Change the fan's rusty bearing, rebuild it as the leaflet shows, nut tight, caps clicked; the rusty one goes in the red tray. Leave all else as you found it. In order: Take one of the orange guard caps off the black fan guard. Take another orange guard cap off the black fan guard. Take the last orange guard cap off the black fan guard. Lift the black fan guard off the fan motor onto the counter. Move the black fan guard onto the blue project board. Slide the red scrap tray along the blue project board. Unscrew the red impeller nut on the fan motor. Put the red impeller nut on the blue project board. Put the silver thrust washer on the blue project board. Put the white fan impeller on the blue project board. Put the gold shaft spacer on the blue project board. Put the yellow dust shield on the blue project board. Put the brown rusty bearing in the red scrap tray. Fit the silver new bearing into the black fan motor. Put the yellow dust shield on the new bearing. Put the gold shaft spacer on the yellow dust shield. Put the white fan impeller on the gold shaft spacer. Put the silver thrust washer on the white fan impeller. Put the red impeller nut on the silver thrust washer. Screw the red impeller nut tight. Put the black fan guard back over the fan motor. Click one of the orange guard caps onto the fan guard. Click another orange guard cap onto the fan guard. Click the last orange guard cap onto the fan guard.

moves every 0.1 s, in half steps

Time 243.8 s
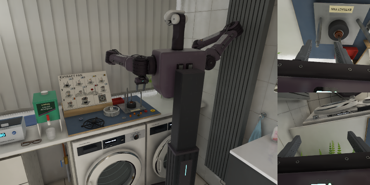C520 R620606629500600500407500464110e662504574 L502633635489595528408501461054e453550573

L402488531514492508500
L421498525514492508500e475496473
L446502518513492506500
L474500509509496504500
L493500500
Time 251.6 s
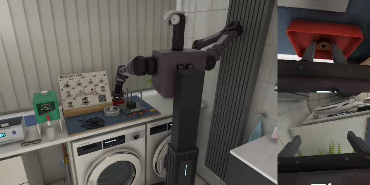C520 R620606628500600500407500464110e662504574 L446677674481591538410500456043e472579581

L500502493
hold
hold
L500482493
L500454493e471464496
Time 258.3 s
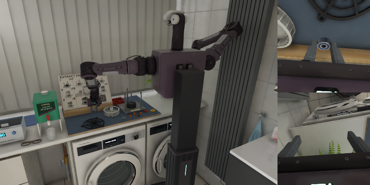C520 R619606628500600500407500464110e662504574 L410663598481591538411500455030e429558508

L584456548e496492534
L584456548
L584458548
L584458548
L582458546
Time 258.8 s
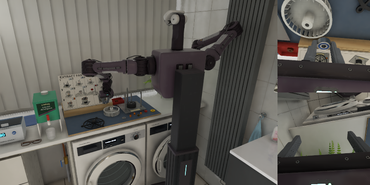C520 R619606628500600500407500464110e662504574 L433651611481591538410500455030e429557518

L584460548
L586460549e506488578
L584462548e512486583
L585462546e518488584
L587462547e526488587
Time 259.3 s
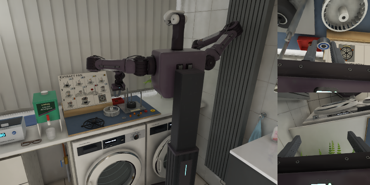C520 R619606629500600500407500464110e662504574 L456641625481591538410500455030e431554538

L586462549e533490588
L585464546e539486587
L584464545
L579466544
L562474534
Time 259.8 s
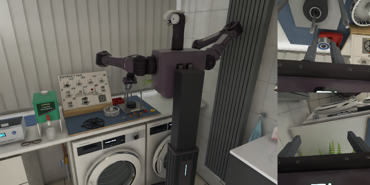C520 R620606629500600500407500464110e662504574 L479631638481591538410500455030e442551561

L541482522
L520490510
hold
L498498496
hold
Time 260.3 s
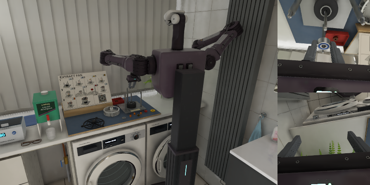C520 R620606628500600500407500464110e662504574 L485629642481591538410500455030e446550566

hold
hold
L498500496
hold
hold
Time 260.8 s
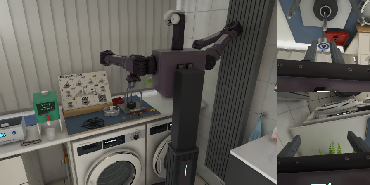C520 R620606629500600500407500464110e662504574 L485629642481591538410500456030e446550566

hold
L497518498
L497538498
L498546499e503516507
Re497502505 L498546499e504516505
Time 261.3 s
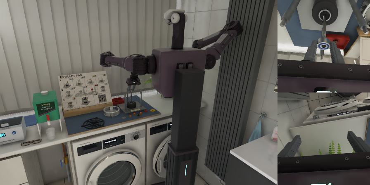C520 R620606629500600500407500464110e662503574 L484637642481591538410500455030e446553566

L500548497e505520506
L501552496
L500558497
L500570497
L500572497
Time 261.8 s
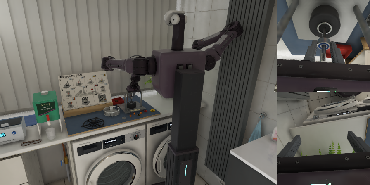C520 R620606628500600500407500464110e662504574 L484655642481591537410499455030e448561568

L500564497e510528507
L500548497e508520506
L500534497e507516505
L500516497e505510503
Le503504502
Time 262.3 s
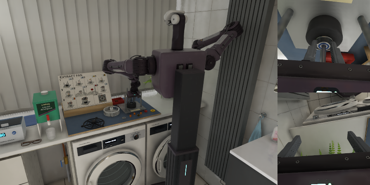C520 R620606628500600500407500464110e662504574 L484665642481591538410500456030e450566569

hold
hold
L500502497500500500530
hold
hold
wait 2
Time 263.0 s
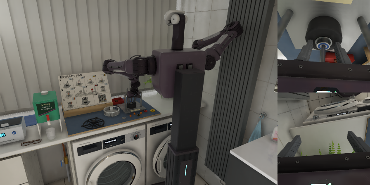C520 R620606628500600500407500464110e662504574 L484665642481591538410500455058e449566568

hold
L500494497
L500476497
L500458497
L501442496495504497500e496470499
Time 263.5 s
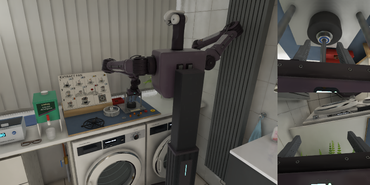C520 R620606628500600500407500464110e662504574 L484659642482591537410500456060e449564568

L503430492491506496500e493460500
L509414491489506495500e496460499
L520406490489506495500e505458503
L536410484488506496500
L555424478486506495500
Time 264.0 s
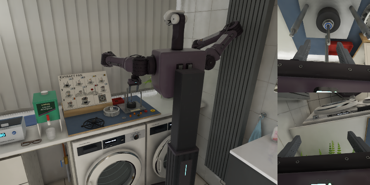C520 R620606628500600500407500464110e662504574 L490636639488595529408500462060e448553568

L575458470487506494500e536464536
L589494465488506496500e546476542
L588526467488506496500e549506545
L582550468486506495500e547528541
L572566471489506495500e545536537
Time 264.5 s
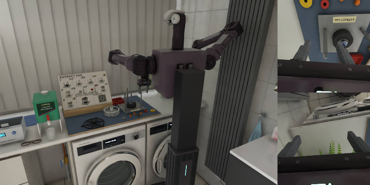C520 R620606629500600500407500464110e662504574 L514640631493598518406500467060e459551578

L564574472489506495500e548542532
L559576473489506495500e545546527
L555578475489506495500e545552522
L551582477488506496500e546558518
L544580480488506496500e547558514
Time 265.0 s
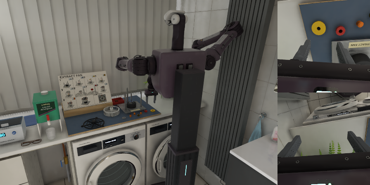C520 R620606628500600500407500464110e662504574 L529663625498600506404500472060e471564585

L532564483488506496500
L518542488491506496500
L507522493
hold
L498498496500500500500
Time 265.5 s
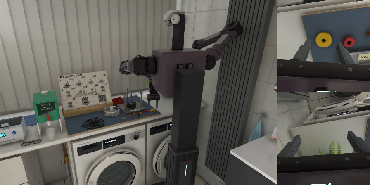C520 R620606629500600500407500464110e662504574 L533671623500600501403500475060e477571586

hold
L498500499
L498514499
L498526499498500499500
L498530499
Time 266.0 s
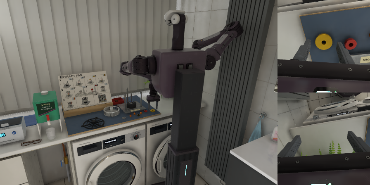C520 R620606629500600500407500464110e662504574 L533675623500600500403500475060e478573586

L498526499
L498514496
L498502499
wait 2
L500498497500500500460
L500498497500500500460
L500498497500500500460
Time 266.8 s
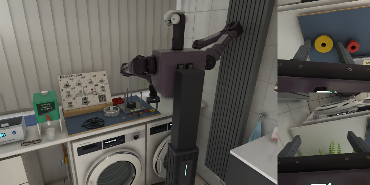C520 R620606629500600500407500464110e662504574 L533678623500600499403500475060e479575586

hold
hold
L498500496501500498460
L498500496501500498490
L498500496500500500490
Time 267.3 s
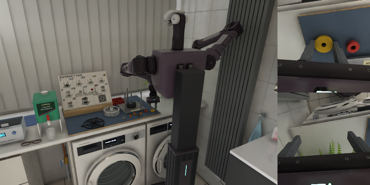C520 R620606629500600500407500464110e662504574 L533678623501600500403501475041e479575586

L497494498500500500490
L493472500
L485446504e485468504
L474422506e476454503
L468406507e471448499
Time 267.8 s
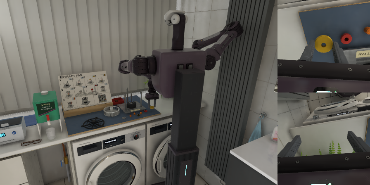C520 R620606629500600500407500464110e662504574 L530667625501600500403501475041e474569585

L464402509e471444496
L460404511e471446492
Re494496508 L452406515e477430491
L447410516e481410489
L440418519e483410483
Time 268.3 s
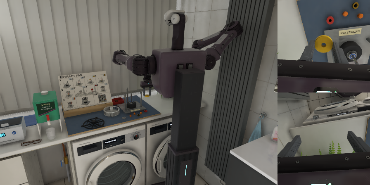C520 R620607629500600499407500464110e662503574 L518641629501600500403501475041e465549582

L429426523e483428478
L418442525e482454477
L410460529e487462481
L406482532e490474486
L406498532
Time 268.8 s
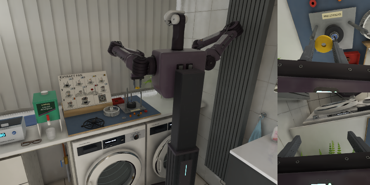C520 R620606628500600500407500464110e662504574 L496628637501600500403501475041e460535576

L427508524
L451510514500500503500
L475506504
hold
L500498497
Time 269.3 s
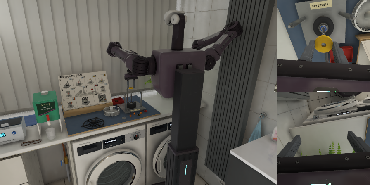C520 R620606629500600500407500464110e662504574 L484630641500600500403500475041e459536575

hold
L500502497
L500524497
L500544497501498498500
L500550497
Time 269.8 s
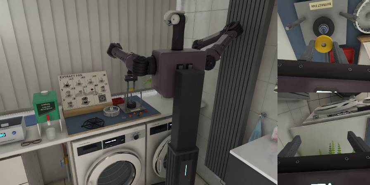C520 R620606628500600500407500464110e662504574 L484633641500600499403500475041e459539576

L500550497
L500556497
L501562496e514530515
L500572497
L500574497
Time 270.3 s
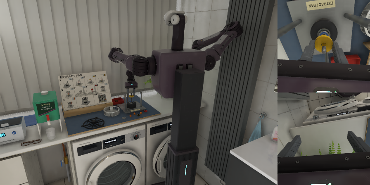C520 R620606628500600500407500464110e662504573 L484652641500600500403500475041e461548579

L500562497
L500544497
L500520497
hold
hold
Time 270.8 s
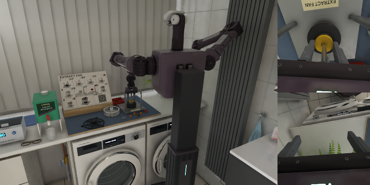C520 R620606629500600500407500464110e662504573 L484662642500600500403500475042e462554581

hold
L500500497500500500513
hold
hold
hold
L498496496
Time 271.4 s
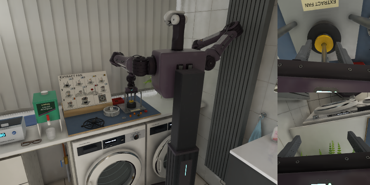C520 R620606629500600500407500464110e662504573 L484662642500600500403500475055e462555581

L498486496
L500472493
L509464474
L516464453e477474481
L528480426e465478473
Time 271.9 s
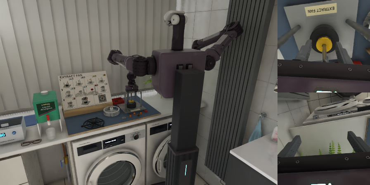C520 R620606629500600500407500464110e662504573 L486656637500600500403500475055e458550577

Re497498510 L536500405e465492470
L538522399e470508474
L538540402e475534477
L537548411e480548481
L533554416e482558480
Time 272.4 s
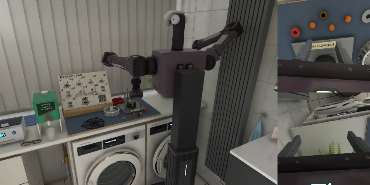C520 R620606628500600500407500464110e662505574 L497663611500600500403500475055e449554569

L526542433e490548486
L516530453e495536489
L509516474e498516496
Le502504501
hold
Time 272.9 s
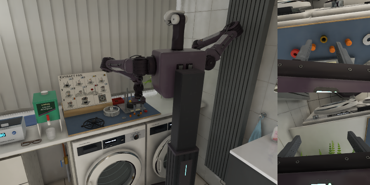C520 R620606628500600500407500464110e662504574 L501670600500600500403500475055e447562567

hold
L500518497500502500483
L499538494
L499540494
L498532499
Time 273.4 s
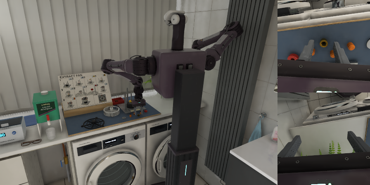C520 R620606629500600500407500464110e662504574 L501676600500600500403500476038e448566567

L498518499
hold
hold
hold
hold
L501498498500500500462
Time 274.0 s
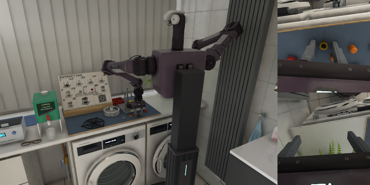C520 R620606628500600500407500464110e662504574 L501679600500600500403500475038e449567567

hold
hold
hold
hold
L500500497
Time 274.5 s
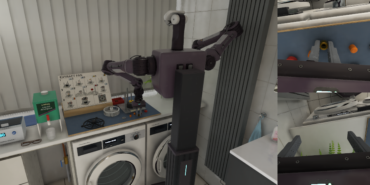C520 R620606628500600500407500464110e662504574 L501679600500600500403500476018e449567568

hold
hold
L497486500
L497462505
L490442520e498466503
L481430540e498454506
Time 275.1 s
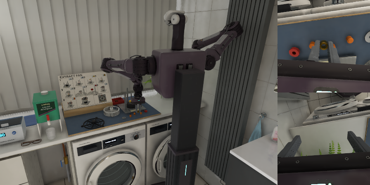C520 R620606628500600500407500464110e662504574 L500669604500600500403500476018e448563567

L475426556
L472428564
L472428566
L472430566
L471430565
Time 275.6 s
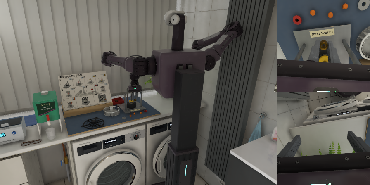C520 R620606629500600500407500464110e662504574 L492650622500600500403500476018e449552569

L472430564e524464522
L473432562e531450525
L474434565e536450526
L476440554e532464520
L482456539
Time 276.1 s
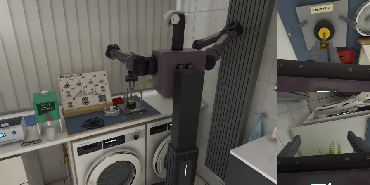C520 R620606629500600500407500464110e662504574 L485632639500600500403500476018e456540574

L488474521
hold
L498498499
hold
hold
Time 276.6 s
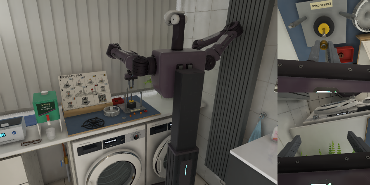C520 R620606628500600500407500464110e662504574 L484630642500600500403500476018e458539575

L498522496
L498544496
L497550498
L497548498
L500554497
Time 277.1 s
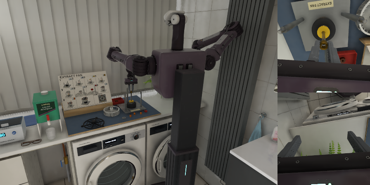C520 R620606629500600500407500464110e662504574 L484642642500600500403500476018e458545577

L500558497
L500566497e517534514
L500570497
L500556497
L498540499
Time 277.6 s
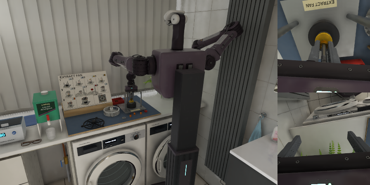C520 R620606629500600500407500464110e662504574 L484658642500600500403500476018e461554580

L500520497
hold
hold
hold
L500500497500500500530
hold
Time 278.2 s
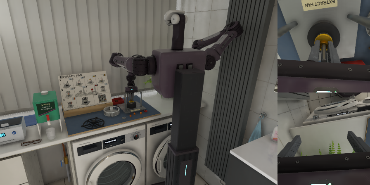C520 R620606628500600500407500464110e662504574 L484661642500600500403500475017e461556580

hold
hold
hold
hold
hold
L498492496
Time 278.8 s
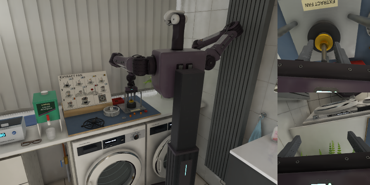C520 R620606629500600500407500464110e662504574 L484661642500600500403500475047e461556580

L498482496
L498464496
L495446497
L493424493e490458490
L486410488e488450486
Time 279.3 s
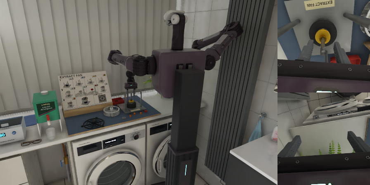C520 R620606629500600500407500464110e662504574 L484649641500600500403500475047e458549577

L472410477e477450474
L457420467
L439442459
L424466451
L419494445
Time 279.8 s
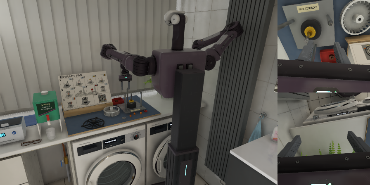C520 R620606628500600500407500464110e662504574 L470630632500600500403500475047e447539565

L419514445
L422532447e466514454
L429548452e473516461
L439562459e481526474
L448572463e487530484
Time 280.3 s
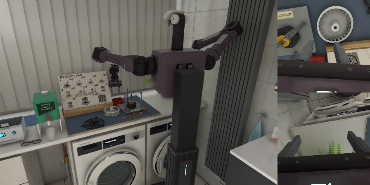C520 R619606628500600500407500464110e662504574 L451639620500600500403500475047e437543552

L458578470
L467578477
L480566483
L493544493
L500520497
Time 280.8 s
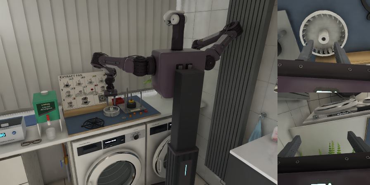C520 R619606628500600500407500464110e662504574 L442660614500600500403500475047e436551551

L501504498
hold
hold
hold
hold
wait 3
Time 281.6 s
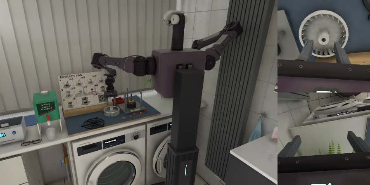C520 R619606628500600500407500464110e662504574 L442661614500600500403500475047e436552551

L502512497
L502528497
L501540498
L501542498
L501536498
